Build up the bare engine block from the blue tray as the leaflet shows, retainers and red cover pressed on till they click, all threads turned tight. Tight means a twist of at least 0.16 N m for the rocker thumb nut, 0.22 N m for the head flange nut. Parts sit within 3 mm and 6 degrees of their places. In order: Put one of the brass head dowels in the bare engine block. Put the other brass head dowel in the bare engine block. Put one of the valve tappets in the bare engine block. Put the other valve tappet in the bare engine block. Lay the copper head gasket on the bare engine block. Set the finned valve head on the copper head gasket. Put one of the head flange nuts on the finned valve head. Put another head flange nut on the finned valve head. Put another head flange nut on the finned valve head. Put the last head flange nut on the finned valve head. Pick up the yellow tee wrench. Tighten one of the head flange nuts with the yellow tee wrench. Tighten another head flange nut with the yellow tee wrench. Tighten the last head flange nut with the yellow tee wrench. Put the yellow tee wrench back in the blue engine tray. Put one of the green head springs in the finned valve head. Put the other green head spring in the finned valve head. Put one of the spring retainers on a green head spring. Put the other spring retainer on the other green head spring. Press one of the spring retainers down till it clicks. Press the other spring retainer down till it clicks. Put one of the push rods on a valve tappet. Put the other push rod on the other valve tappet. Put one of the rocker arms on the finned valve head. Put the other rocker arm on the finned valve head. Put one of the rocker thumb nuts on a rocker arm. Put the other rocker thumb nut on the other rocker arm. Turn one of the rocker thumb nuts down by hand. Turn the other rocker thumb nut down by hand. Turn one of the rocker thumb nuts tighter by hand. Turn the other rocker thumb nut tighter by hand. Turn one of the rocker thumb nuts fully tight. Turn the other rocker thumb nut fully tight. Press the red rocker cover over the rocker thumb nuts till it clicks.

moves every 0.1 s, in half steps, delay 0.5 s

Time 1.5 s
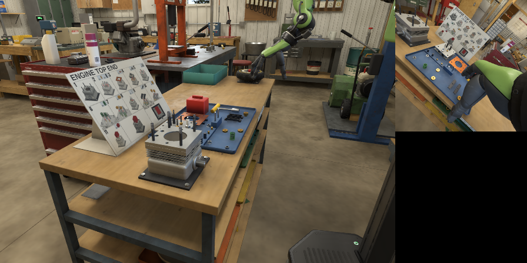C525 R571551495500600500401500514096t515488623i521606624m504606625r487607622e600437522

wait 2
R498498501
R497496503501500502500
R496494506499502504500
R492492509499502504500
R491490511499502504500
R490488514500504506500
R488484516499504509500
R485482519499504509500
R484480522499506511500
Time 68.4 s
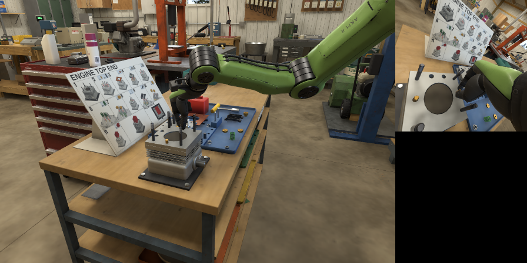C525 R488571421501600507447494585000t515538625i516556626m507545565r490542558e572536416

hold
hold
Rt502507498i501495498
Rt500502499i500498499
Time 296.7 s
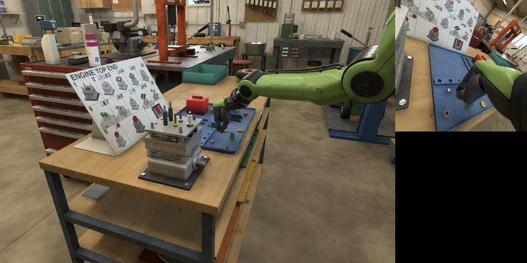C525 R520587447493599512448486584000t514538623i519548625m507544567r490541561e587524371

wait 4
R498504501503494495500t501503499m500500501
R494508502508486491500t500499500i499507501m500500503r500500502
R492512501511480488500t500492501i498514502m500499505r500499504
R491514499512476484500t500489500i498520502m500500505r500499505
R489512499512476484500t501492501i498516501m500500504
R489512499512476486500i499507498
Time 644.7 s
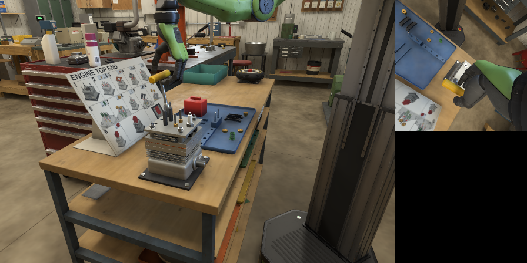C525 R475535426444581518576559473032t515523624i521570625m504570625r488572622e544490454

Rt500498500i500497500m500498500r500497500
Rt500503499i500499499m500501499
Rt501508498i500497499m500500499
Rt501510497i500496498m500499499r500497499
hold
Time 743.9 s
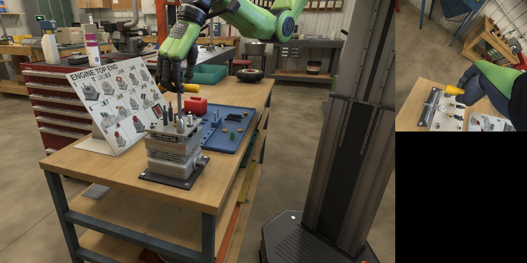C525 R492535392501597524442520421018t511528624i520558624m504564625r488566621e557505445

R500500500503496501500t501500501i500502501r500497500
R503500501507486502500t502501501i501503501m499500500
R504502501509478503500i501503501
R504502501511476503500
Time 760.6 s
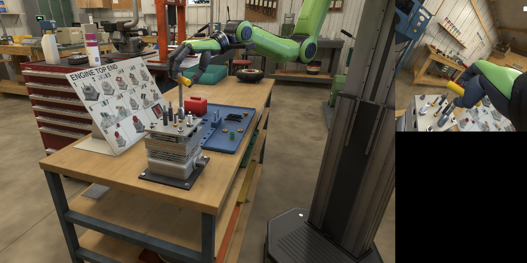C525 R491536416450582471429443459037t515521624i521573625m504573625r488574621e593525480

R503504501485500524500
R503504501485500524500
R502504499485500526500
R502504499488500527500
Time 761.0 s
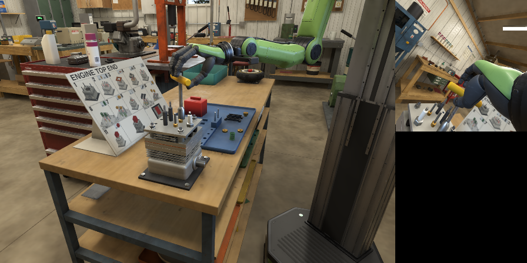C525 R491536416436567463442426466037t515521624i521573625m504573625r488574621e598526482

R500504500490500526500
R501504502489500525500
R501504502490502526500
R501504502490502526500
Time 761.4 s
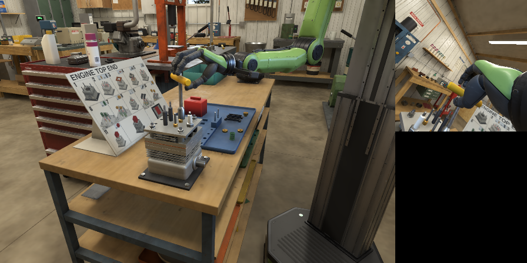C525 R491536416426553457454415474037t515521624i521573625m504573625r488574621e599526482

R501506502489502525500
R500504500491502524500
R500504500491502524500
R500504500492502519500
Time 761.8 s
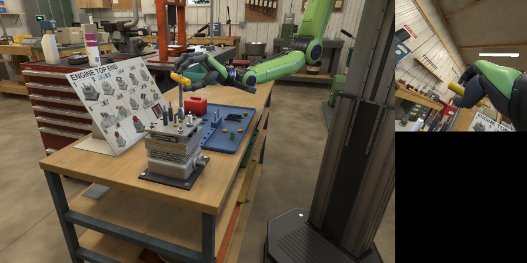C525 R491536416418533454472406482037t515521624i521573625m504573625r488574621e596526481

R500502500494502514500
R500500500497502511500
hold
hold
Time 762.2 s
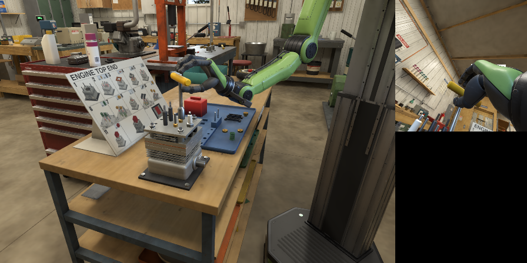C525 R491537416413514453490401490037t515521624i521573625m504573625r488574621e590524477

hold
hold
hold
hold
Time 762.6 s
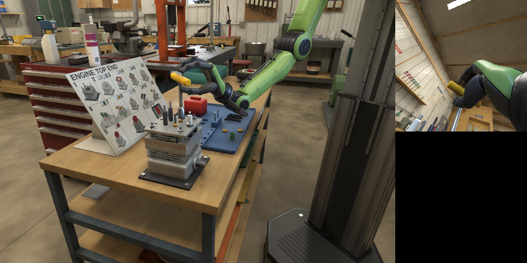C525 R491537416411501454502400494037t515521624i521573625m504573625r488574621e582521473

hold
R500502500
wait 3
Rt500506500i500496500m500496500r500496500
R499502498
Ri500496500m500496500r500496500
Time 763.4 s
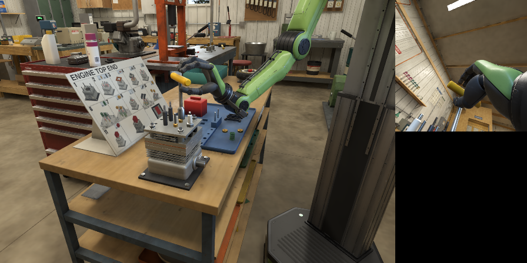C525 R491537416411500454503400494037t515521624i521573625m504573625r488574621e582520473

Rt500502500i500496500m500496500r500496500
Rt500503499i500499500m500499500
Rt500501500i500498500m500498500
Rt500504499m500499500r500496500
Rt500503500i500496500m500496500
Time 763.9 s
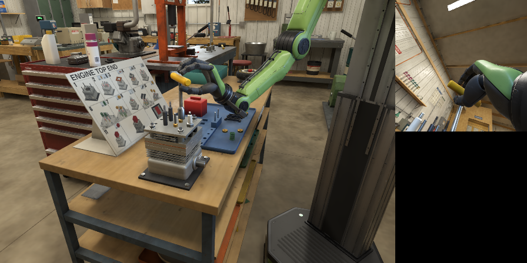C525 R491537416411500454502400494029t515526624i521570625m504570625r488570621e582520472

Ri500496500m500496500r500496500
Rt500502501i500496500m500496500r500496500
Ri500501500m500496500r500496500
R500500500t500501500i500499500m499500500r500496500
Rt501513496i499492498m500497499r500499500
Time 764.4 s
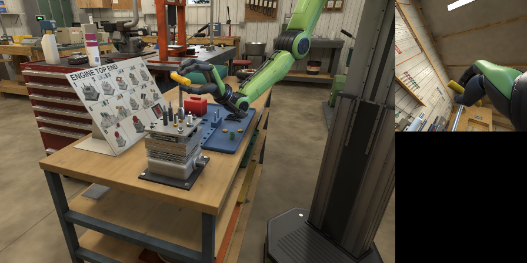C525 R491537416411500454503400494023t515528624i521567625m504567625r488566621e581520472

Rt503524490i499486495m500494497r500497499
Rt503529487i499484494m501492496r500495498
Rt503527488
Rt503527488i500483494m500491496
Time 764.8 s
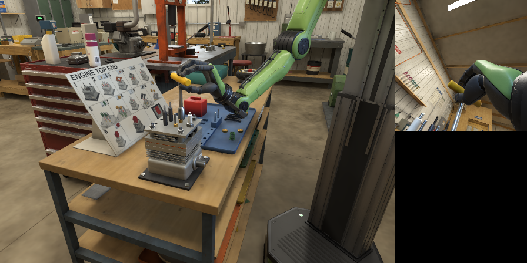C525 R491537416411500454503400494018t515530625i521564625m504562625r488561621e581520472

Rm500491497
hold
hold
hold
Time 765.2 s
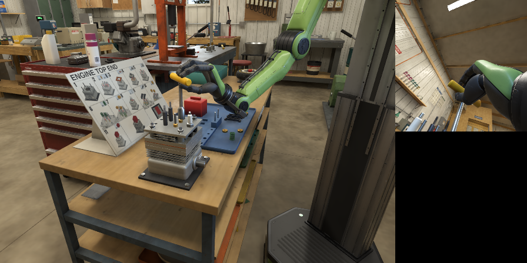C525 R491537416411500454503400494014t515533623i521562625m504562625r487561622e581520472

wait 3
R499494498
R499486498
R501478497
R502472499
R499464498t500528488m500493497
R497458497501500497500
